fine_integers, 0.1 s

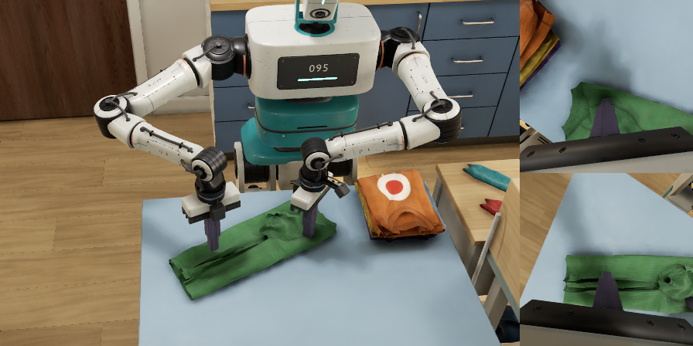R 414 -291 866, 0 0 -100, -35 94 0, 0. L 375 -45 839, 0 0 -100, 77 -64 0, 0. Base. Camera 1487 -335 2037, -74 11 -66, 13 99 2
41413,-29116,86617,5543,-30901,-19,0,37517,-4464,83931,-28392,-13377,-48,0,0,0,0

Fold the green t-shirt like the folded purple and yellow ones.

43563,-28497,86817,5531,-30898,-3,0,37522,-4450,83894,-28390,-13374,-42,0,2,-4,0
